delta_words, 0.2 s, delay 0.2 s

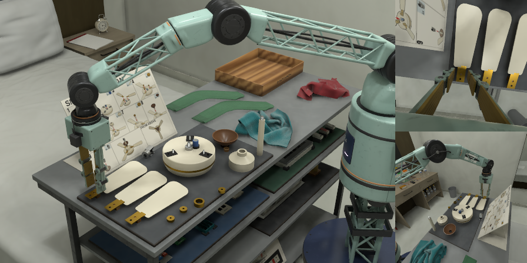R -335 1018 1386, 1 100 1, 76 0 -65, 44. Base. Camera 1885, 0 51 86, 100 0 0

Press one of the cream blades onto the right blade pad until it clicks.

R down 16 near 1 tipaway 0 B500500500
